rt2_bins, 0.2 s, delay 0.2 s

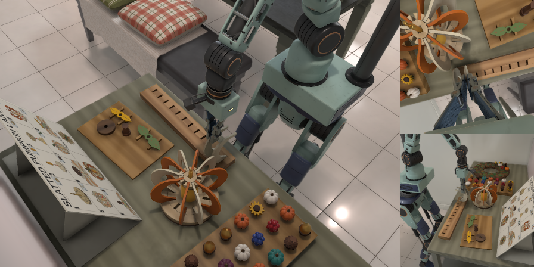R 401 -33 128, 1 0 -100, -4 -100 0, 4. Base. Camera 888 368 939, -45 -42 -79, -73 68 6

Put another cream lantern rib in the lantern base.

0 128 128 138 128 128 128 255 128 128 128
